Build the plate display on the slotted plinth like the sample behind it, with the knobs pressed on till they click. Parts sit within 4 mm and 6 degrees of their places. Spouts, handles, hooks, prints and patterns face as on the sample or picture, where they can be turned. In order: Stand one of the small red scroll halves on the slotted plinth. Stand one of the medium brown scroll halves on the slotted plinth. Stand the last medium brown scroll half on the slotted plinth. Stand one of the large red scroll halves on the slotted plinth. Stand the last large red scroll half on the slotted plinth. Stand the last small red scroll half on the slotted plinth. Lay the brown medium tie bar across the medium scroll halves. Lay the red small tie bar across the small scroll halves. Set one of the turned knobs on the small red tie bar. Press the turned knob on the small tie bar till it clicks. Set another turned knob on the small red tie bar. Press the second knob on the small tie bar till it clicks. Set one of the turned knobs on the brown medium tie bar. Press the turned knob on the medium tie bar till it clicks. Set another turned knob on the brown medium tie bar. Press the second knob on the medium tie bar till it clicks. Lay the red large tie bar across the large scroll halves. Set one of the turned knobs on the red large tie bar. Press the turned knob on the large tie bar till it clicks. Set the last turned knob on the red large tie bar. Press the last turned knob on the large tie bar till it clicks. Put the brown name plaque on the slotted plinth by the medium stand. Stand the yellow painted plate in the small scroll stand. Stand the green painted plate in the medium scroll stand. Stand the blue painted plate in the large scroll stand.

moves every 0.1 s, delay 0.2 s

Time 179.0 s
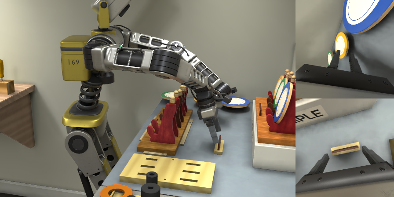C518 R566646582533594492475500403104e512563533 L574646691488550586507587451029e530581678

R505516498
R505514498
R503508499
hold
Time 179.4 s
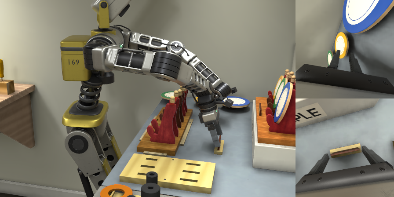C518 R568651581533594492475500403104e513565534 L574646690488550586507587450029e530581678

hold
R500500500499500500460
R500500500499500500460
R500500500500500500460
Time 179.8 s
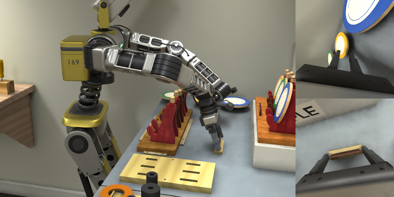C518 R569653581533594492475500403104e513567535 L574646690488550586507587450029e530581678

R500500500500500500490
R500498500500500500490
R500492500500500500490
R499483501
R493475508
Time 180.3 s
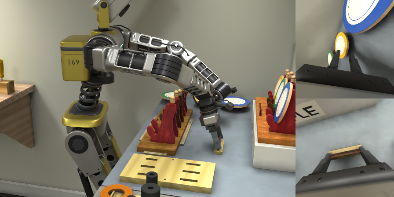C518 R569653581533594491475499403088e513567535 L574646690488550586507587450029e530581678

R486469515
R481464521e499478501
R477462525500500500500
R475462527
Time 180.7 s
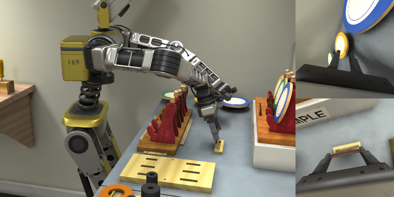C518 R566643584533594491475500403088e512562534 L574646690488550586507587450029e530581678

R474462528
R474462528
R473463528
R473464529e504476517
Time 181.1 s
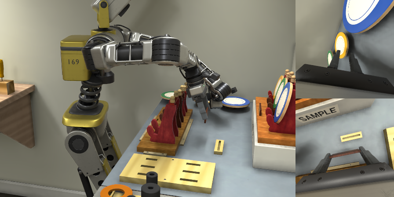C518 R555626595534594491475500403088e512552536 L574646690488550586507587451029e530581678

R473464529e503474520
R472466529
R470471530
R467483532 L500500500
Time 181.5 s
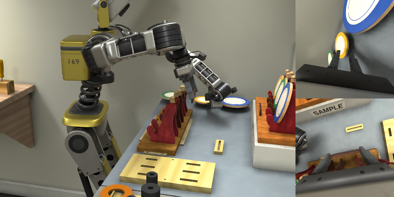C518 R543610608534594491475500403088e514542543 L574646690488550586507587450029e530581678

R465497533
R466515530
R468530526
R471540521
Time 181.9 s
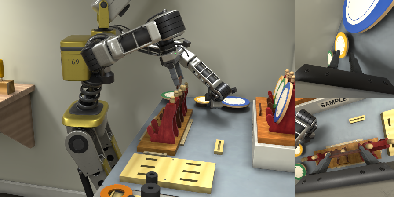C518 R529602621534594491475500403088e516535556 L574646690488550586507587450029e530581678

R475543518e512517538
R477546516e511521536
R480547514e509526535
R484547512e507529531
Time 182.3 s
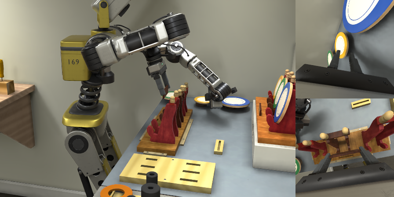C518 R516618631533594491475500403088e522541573 L574646690488550586507587450029e530581678

R488544509e504529527
R492535505
R496524502
R498514501
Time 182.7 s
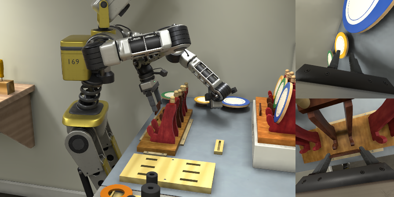C518 R509638636533594491475500403088e525553587 L574646690488550586507587450029e530581678

R499508500
R500504500
hold
hold
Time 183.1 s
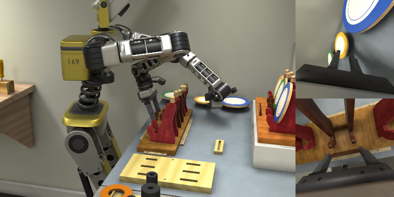C518 R508645637533594491475500403088e525558590 L574646690488550586507587450029e530581678

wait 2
R499501500501500494500e500506505
R498502500501501488500e500517510
R497503500502501486500e498523514
R498503501502501486500e497524513
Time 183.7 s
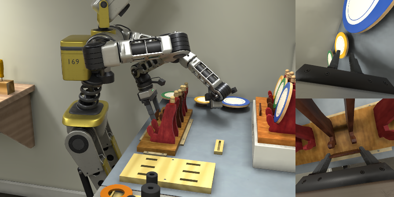C518 R508646637536593492475501403088e525559591 L574646690488550586507587450029e530581678

R499503501502500491500e498519507
R500503500e500513498
R499502500e500511496
R498501501500500501500e500510496
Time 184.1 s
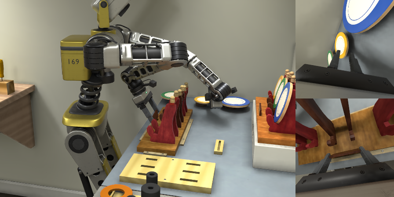C518 R507647637553585494475509404088e525568595 L574646690488550586507587450029e530581678

R499501499501500505500e502505487
R500502498503500510500
R500503498504499513500
R500503498503499513500
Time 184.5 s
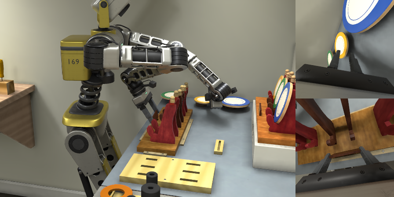C518 R507648637551586495475509404088e525572592 L574646691488550586507587450029e530581678

R501504500498499513500
R501505501494500512500
R501506501495500507500
R500506501
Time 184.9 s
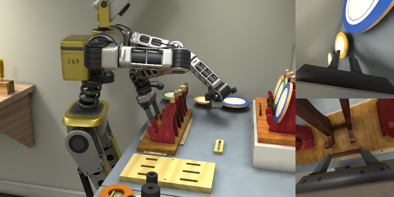C518 R508649636534594497475506403088e526571582 L574646690488550586507587450029e530581678

hold
hold
R500501500
hold
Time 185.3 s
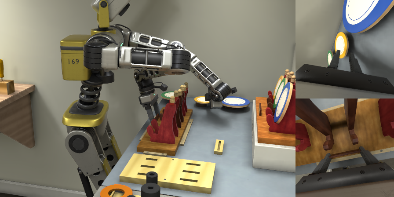C518 R508651637528596492475500403088e526572583 L574646690488550586507587450029e530581678

R500501500500500501510 L500501501
L499505508
L499510515e501507513
L499512519
L498511517
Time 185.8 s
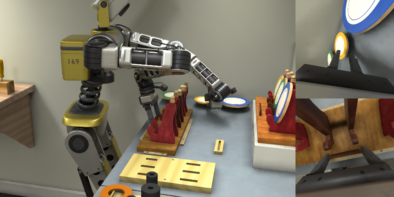C518 R508651637527596492475500403098e526572583 L574647693488550586507587451029e530581679

L498506510
L499502504
hold
L500500500500500500471
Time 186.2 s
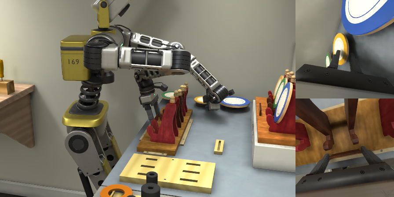C518 R508651637527596492475500403098e526573582 L573651698488550586507587451029e530583684

hold
hold
hold
R500499501 L500506498
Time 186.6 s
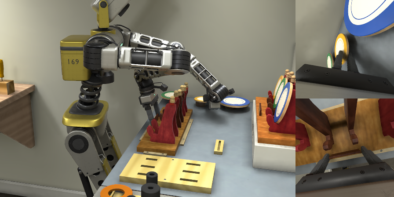C518 R508651636528596493475500403098e526572582 L573649699487548587508588453015e530583684

R497489501 L500499499
R496478501 L500491500
R499469495e502478492 L500487502
R503463487 L499485504
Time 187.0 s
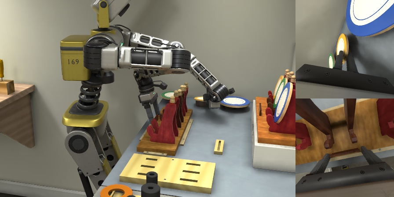C518 R507648637527596493475500403098e526572583 L573647699487546588507589454012e530583684

R509459479 L498482502495499499500
R514457473 L496480497494498497500
R517457469 L491475494492495493500
R518459468 L483475492490492490500
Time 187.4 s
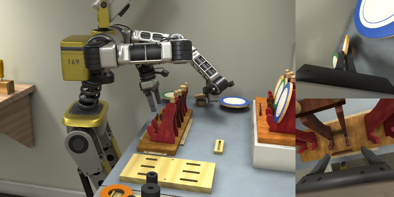C518 R509632630527596493475500403098e526561575 L573639700487549586508587451007e532575690

R520462467 L479478490489490489500
R523465465 L477483489490489489500
R527471463e474486452 L475486488490488490500
R531479462 L474487488490488491500
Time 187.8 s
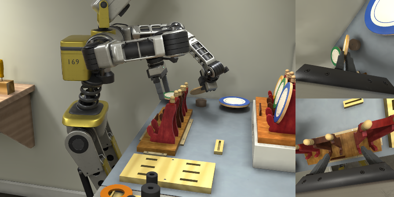C518 R518614616527596493475500403098e521550554 L565630696486563576527576441007e531562701

R536493463 L474488487490487491500
R539506464 L475489486490487491500e491481518
R539517466 L474489486490487492500e491480515
R537523467500500499500 L473490487490486492500e490485518
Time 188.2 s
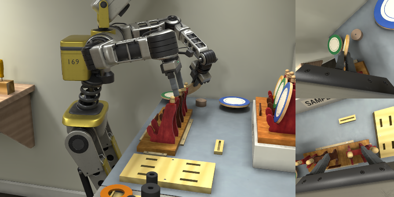C518 R532608600527596493475500403098e510548534 L554624691484576563548561437007e528555712

R535525466 L474490486490486493500
R533525463 L475490486490486493500
R529523459 L475491486490486494500
R526519456 L477491485490486495500
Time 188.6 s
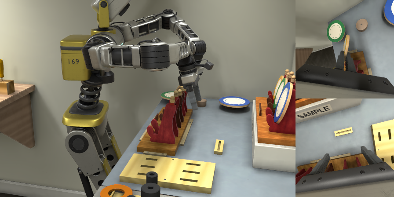C518 R548617585527596493475500403098e504555525 L543619685483587547567545441007e523548719

R527512455 L480491484491485495500
R528506456 L483491484491485495500
R523500465e494499496 L487493484490485496500
R516497475 L492495482490485497500
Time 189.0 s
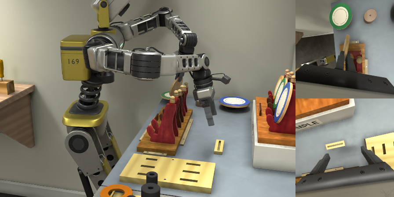C518 R560624566527596493475500403098e497561518 L533616678483594530582531452007e519546726

R509497488 L503498480490485498500
R504499496 L511502479491486498500
L513508483493489499500
L509511489495493499500
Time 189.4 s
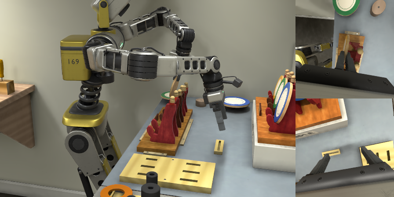C518 R566623557527596493475500403098e495561517 L532614670482598512592521468007e517547730

L504510495497496499500
L502507499
L500504500
hold
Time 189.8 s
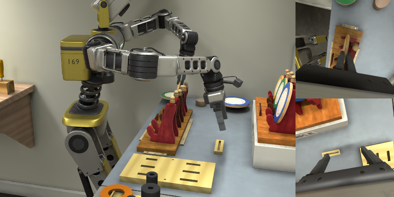C518 R566623557528596493475500403098e495561517 L535618666483598504595518476007e518549729

hold
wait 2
L500504500
L500508500
L499510500
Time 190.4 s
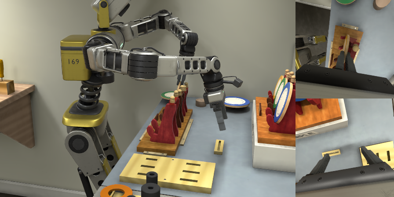C518 R566623557528596493475500403098e495560517 L535619666483598504595518476007e518550729

L499509500
L499508500
L499507500
L499508501
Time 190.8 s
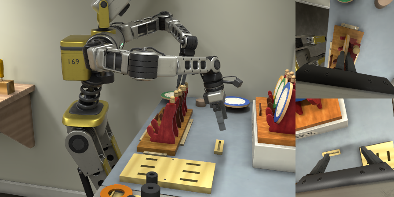C518 R566623557528596493475500403098e495560517 L535623666483598504595518476007e519552729

L499508501500500499500
L500505500
L500502500
hold
